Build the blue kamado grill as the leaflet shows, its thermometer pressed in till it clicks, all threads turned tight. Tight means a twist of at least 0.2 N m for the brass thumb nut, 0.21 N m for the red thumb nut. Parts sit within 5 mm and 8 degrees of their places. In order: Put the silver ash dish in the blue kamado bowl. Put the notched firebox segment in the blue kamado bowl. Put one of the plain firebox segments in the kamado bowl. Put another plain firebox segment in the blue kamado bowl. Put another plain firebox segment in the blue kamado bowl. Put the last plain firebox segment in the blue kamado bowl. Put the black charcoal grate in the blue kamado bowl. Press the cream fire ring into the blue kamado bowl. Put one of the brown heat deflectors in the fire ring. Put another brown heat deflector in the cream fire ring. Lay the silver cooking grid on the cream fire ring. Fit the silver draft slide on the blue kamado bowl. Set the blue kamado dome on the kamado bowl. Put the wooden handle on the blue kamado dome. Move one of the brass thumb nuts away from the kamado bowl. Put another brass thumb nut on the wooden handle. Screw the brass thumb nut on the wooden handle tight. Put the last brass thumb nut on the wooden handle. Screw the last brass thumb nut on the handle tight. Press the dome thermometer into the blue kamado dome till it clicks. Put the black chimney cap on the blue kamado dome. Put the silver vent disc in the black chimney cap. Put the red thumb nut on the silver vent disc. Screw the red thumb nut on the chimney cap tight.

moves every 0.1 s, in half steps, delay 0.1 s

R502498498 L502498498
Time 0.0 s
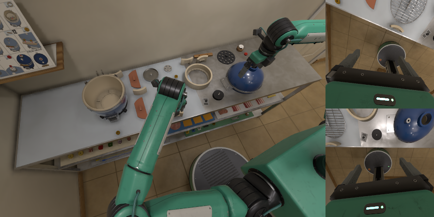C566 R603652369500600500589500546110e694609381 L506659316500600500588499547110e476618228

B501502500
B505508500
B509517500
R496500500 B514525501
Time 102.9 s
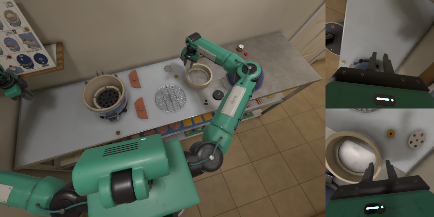C566 R541715431500600500414500551034e592640354 L335668343500600500449500586019e322634252

hold
R502516496
R502536496
R502550496
R500550498
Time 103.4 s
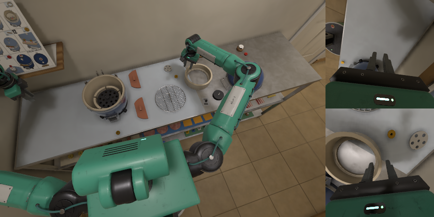C566 R541719430500600500414500551034e592642355 L335668343500600500449500586019e322634252

R500536496
R500520498
R500508498
hold
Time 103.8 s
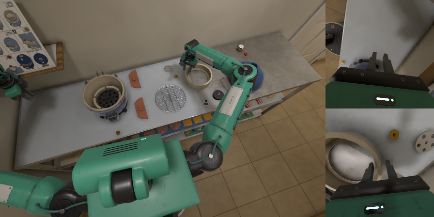C566 R541727430500600500414500551034e591646355 L335668343500600500449500586019e322634252

hold
R502498498500500500466
hold
hold
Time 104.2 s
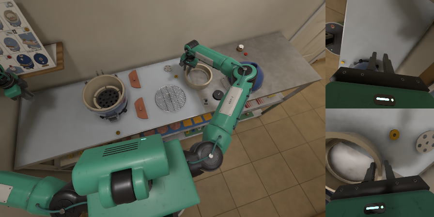C566 R541728430500600500414500551015e591646356 L335668343500600500449500586019e322634252

hold
R500494498
R498482496500500500500
R490464496500502500500
R470436488500508498500
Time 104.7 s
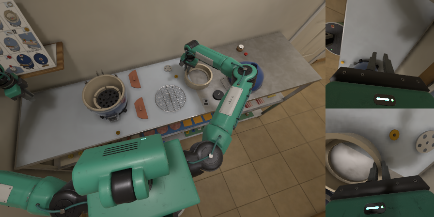C566 R541728430500600500414500551011e591646355 L335668343500600500449500586019e322634252

R448410479498516496500e476456508
R434398475498518496500e470452510
R434402475498518496500e464452512
R434408477498518496500
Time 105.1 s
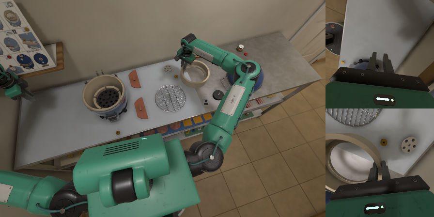C566 R531712427498600501420498560011e590638355 L335668343500600500449500586019e322634252

R436408477498518496500
R434408475498518496500
R432410475498518498500
R430420473498516498500
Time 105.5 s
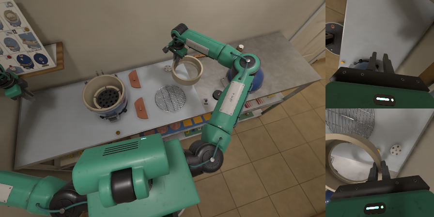C566 R519696423499600501428499570011e584629356 L335668344500600500449500586019e322634252

R426430471496516496500
R422440471496518496500
R418450471498518498500e434466513
R414460469498518498500e430470513
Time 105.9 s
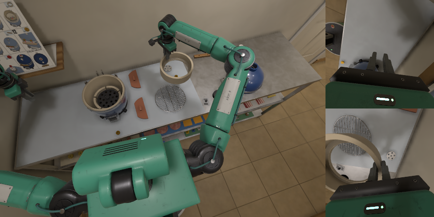C566 R500679418500600501440499580011e574622359 L335668343500600500449500586019e322634252

R410470465496518498500e422476515
R404480465496518498500e418484515
R400486465498518498500e414488513
R400492465496518498500e410490511
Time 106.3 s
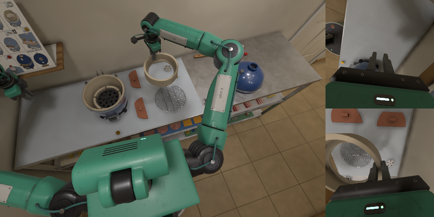C566 R483674412499600501451499587011e560616361 L335668343500600500449500586019e322634252

R400494463496518498500
R400494463496516498500
R400494463496516498500
R400494463496518498500
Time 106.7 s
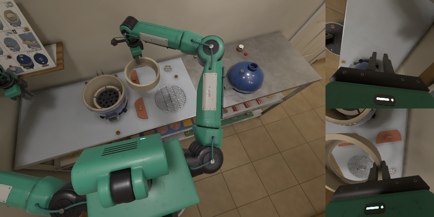C566 R458674405500600502466498594011e542613362 L335668343500600500449500586019e322634252

R400494463496518498500
R402494463496518500500
R406494463496516500500
R414496467496516500500
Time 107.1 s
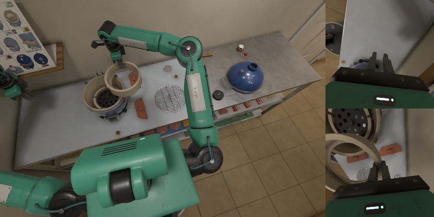C566 R435674397500600502480498598011e522613361 L334668343500600500449500586019e322634252

R422500471496516500500
R424514473496518500500
R426528473496518500500
R454536481496514500500
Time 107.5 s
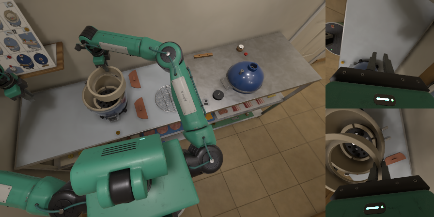C566 R418675392500600502492498600011e504616357 L335668343500600500449500586019e322634252

R488530492496508500500
R508516498
hold
hold
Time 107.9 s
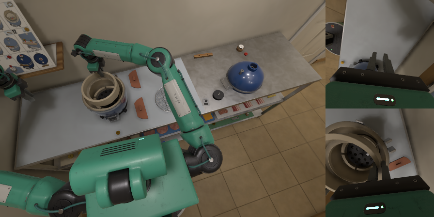C566 R409683390500600502501498600011e497620356 L335668343500600500449500586019e322634252

R502492496494502500500
hold
R504494498494500500500
hold
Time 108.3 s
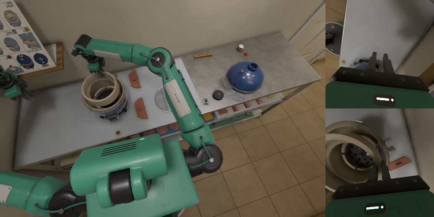C566 R409683389500600501502499600011e497620356 L334668343500600500449500586019e322634252

R506492496494500502500
hold
R504492496494500500500
hold
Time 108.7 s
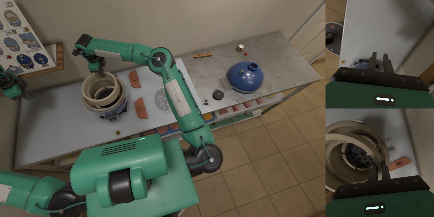C566 R410683390500600501501499600011e498621356 L335668343500600500449500586019e322634252

hold
hold
hold
R506492496
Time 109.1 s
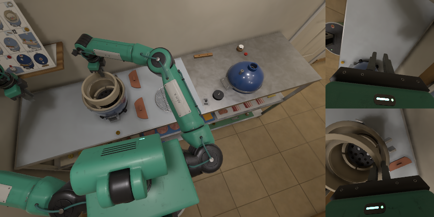C566 R410683390500600500501500600011e497621356 L334668343500600500449500586019e322634252

R508492494
hold
hold
R504496496
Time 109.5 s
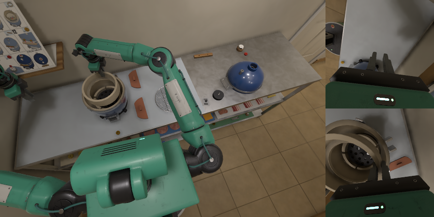C566 R410683389500600500501500600011e498620356 L335668343500600500449500586019e322634252

R500512498
R498532500494500500500
R500550498
R502558498
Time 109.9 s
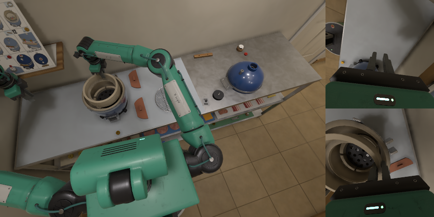C566 R409689390500600500501500600011e497623356 L335668343500600500449500586019e322634252

R504558496
R504552496
R504540496
R502524496
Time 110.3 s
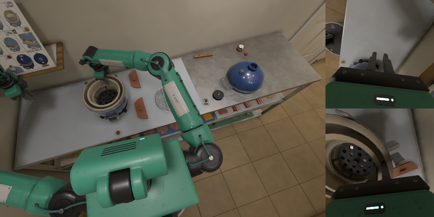C566 R409701390500600500501500600011e497629358 L335668343500600500449500586019e322634252

R504524496
hold
R504524494
hold
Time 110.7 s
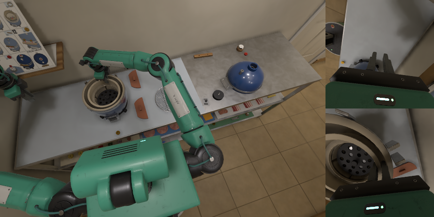C566 R409701390499600502501498600011e497630358 L335668343500600501449500586019e322634252

R504522494
R504514494
R504506494
R504498492
R504492492
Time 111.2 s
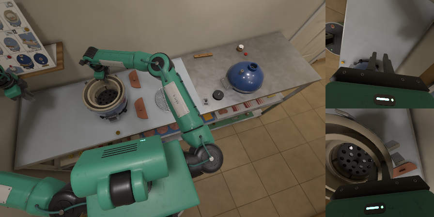C566 R409701390499600501501499600011e496630358 L335668343500600500449500586019e322634253

hold
R504492492
hold
hold
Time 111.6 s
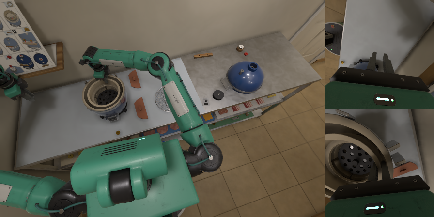C566 R409701390500600500501500600011e497630358 L334668344500600500449500586019e322634252

hold
R504496498
R502500496
R502502496
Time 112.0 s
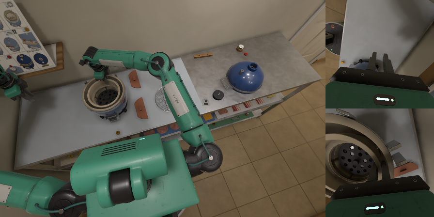C566 R409702389500600499501501600011e497630358 L335668343500600500449500586019e322634252

R502504496
R504504496
R504504496
R504502496
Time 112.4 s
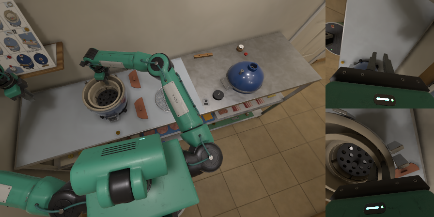C566 R409704389500600500501500600011e496631359 L335668343500600500449500586019e322634252

R504502496
hold
hold
R502492498
hold
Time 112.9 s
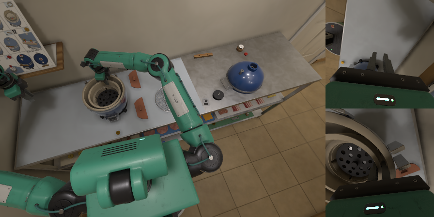C566 R409705389500600499501501600011e496631359 L335668343500600500449500586019e322634252

hold
hold
R504498496500500500510
R504498496500500500504
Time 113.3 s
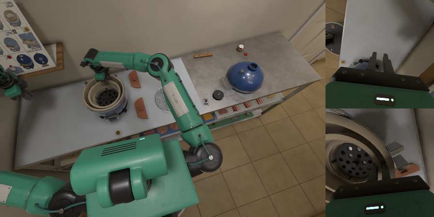C566 R409705389500600499501501600011e496631359 L335668343500600500449500586019e322634252

hold
hold
hold
R504488498
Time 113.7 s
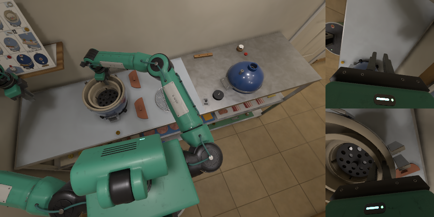C566 R409705389500600499501501600015e496631359 L335668343500600500449500586019e322634252

R504474498
R504456498500496502500
R506444500500490500500
R508450502500476500500
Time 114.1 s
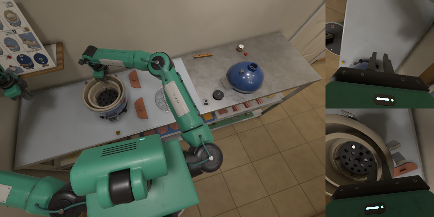C566 R409698389499600499499501600015e497629358 L335668343500600500449500586019e322634252

R508468502500462500500
R510484504500452500500
R512492506500446500500
R514492506500440500500
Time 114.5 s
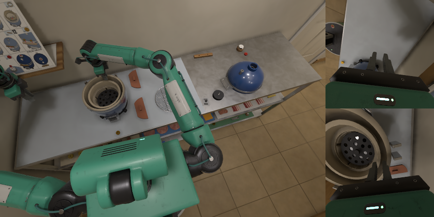C566 R411692390500600499470501595015e498627358 L335668343500600500449500586019e322634252

R514492506502438500500
R514492506502436500500
R512492506500436500500
R512492508500438500500
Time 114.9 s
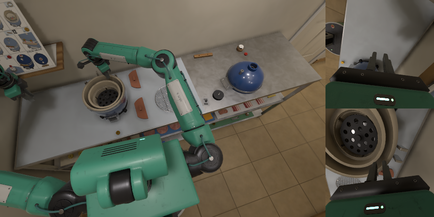C566 R413691392500600500430501571015e500628359 L335668343500600500449500586019e322634252

R514492508500438500500
R514492506500438500500
R514492506500438502500
R514494506502440502500
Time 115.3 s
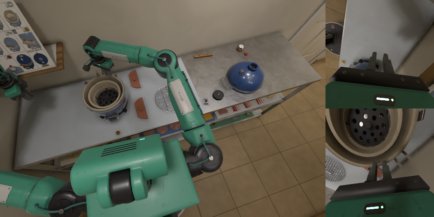C566 R415690394501600499406501533015e502629361 L335668343500600500449500586019e322634252

R514494508502442500500
R512492508500444500500
R512492508500446500500
R514494508500448500500
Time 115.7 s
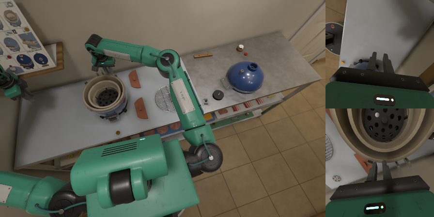C566 R417689396500600500400500490015e505630362 L335668343500600500449500586019e322634252

R514494508500450500500
R518494510500444500500
R522494512502434500500
R526494516502426502500
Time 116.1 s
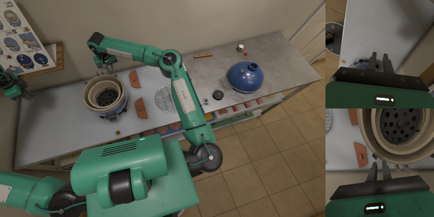C566 R420688398501600500413501451015e507631363 L335668343500600500449500586019e322634252

R528494520500420502500
R532496524500420500500
R534498526500426500500
R534506524500428500500
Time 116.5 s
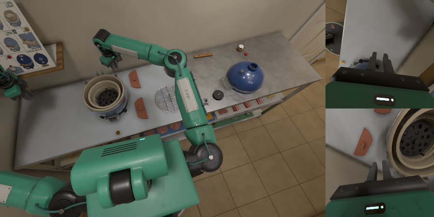C566 R425687402500600501448500415015e512632365 L335668343500600500449500586019e322634252

R534512522500424500500
R530518520502424500500e510514508
R526522518502428500500e510514506
R520524514500436500500
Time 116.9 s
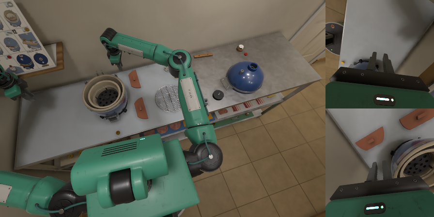C566 R432690407500600500500500400015e517635366 L335668343500600500449500586019e322634252

R516524510500444500500
R516524510500446500500
R516526510500444500500
R516528510500444500500
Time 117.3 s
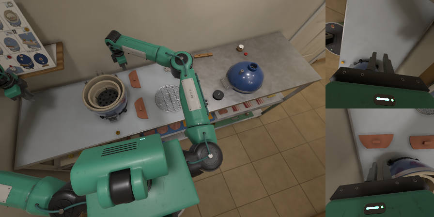C566 R436696411500600500548500412015e519638368 L335668343500600500449500586019e322634252

R516530508502442500500
R514532508502440500500
R514536508500438500500
R514536508500438500500
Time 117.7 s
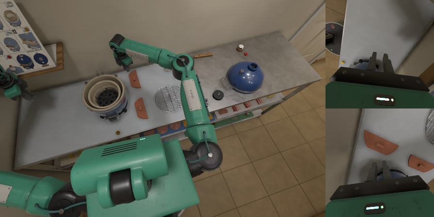C566 R438703413500600500581500441015e521643369 L335668343500600500449500586019e322634252

R516536508500438500500
R516536508500436500500
R514536508500436500500
R514536508500436500500
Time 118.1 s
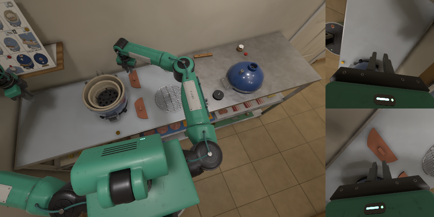C566 R441712415500600500599500484015e523648369 L335668343500600500449500586019e322634252

R514534510502438500500
R512528506502450500500
R510520504500466500500
R506508502500482500500
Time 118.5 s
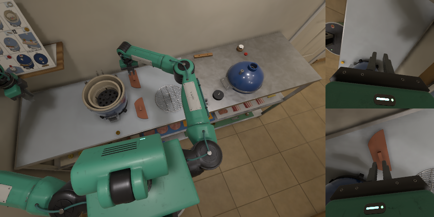C566 R443718416500600500598500522015e524652370 L335668343500600500449500586019e322634252

hold
hold
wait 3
R502498500
hold
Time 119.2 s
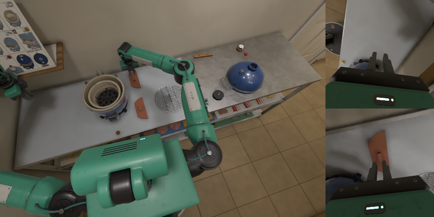C566 R444720417500600500596500530015e524653370 L335668343500600500449500586019e322634252

hold
R502498498500498500521
hold
hold
hold
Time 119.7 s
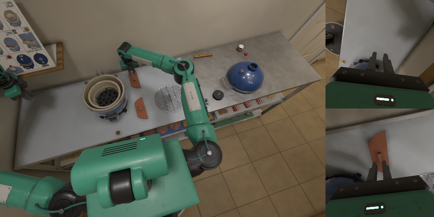C566 R443720417500600500595500530015e523653370 L335668343500600500449500586019e322634252

hold
hold
R502500498
R502514498
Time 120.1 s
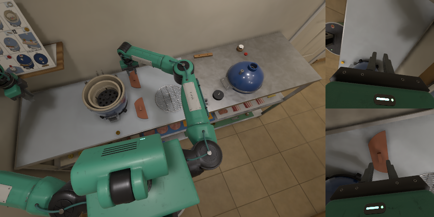C566 R443720417500600500595500530036e523653370 L335668343500600500449500586019e322634252

R502534498
R502550498
R502558498
R502548496
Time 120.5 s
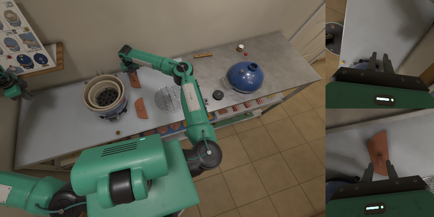C566 R443726417500600500595500530036e523657369 L335668343500600500449500586019e322634252

R502530498
R502512498
hold
hold
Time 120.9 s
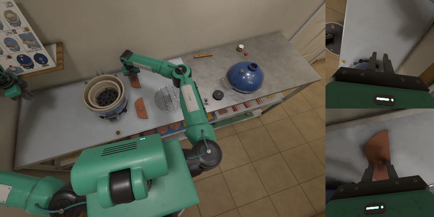C566 R443734417500600500595500530036e522661369 L335668343500600500449500586019e322634252

R502498500500500502464
hold
hold
hold
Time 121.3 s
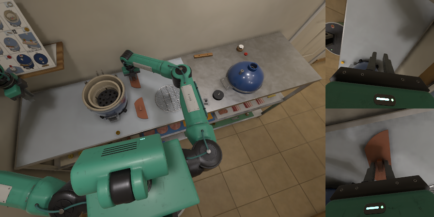C566 R443734417499600500595501530015e522661369 L335668343500600500449500586019e322634252

R502496498
R504484496
R504466494
R506436488
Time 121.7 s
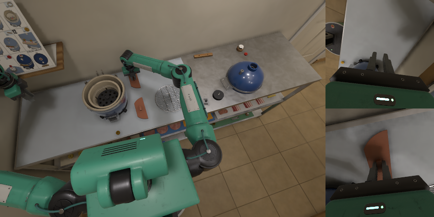C566 R443733417500600500595500530013e522661369 L335668343500600500449500586019e322634252

R508406478e514446504 Le502498506
R510386474
R510384472
R510388472500504500500
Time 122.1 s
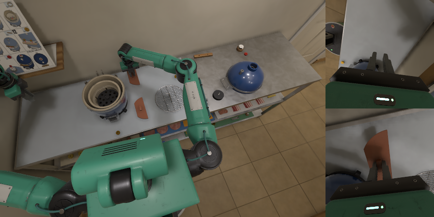C566 R444719414499600500595501530013e527650370 L335668343500600500449500586019e322634252

R508394472500506498500
R500404468498516498500
R492414468498528500500
R486434470500534500500
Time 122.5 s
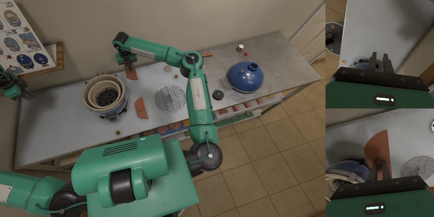C566 R445694407500600500597500524013e530639369 L335668343500600500449500586019e322634252

R482452472500538500500
R478466472500542502500
R476472474500544502500
R474480476500548500500
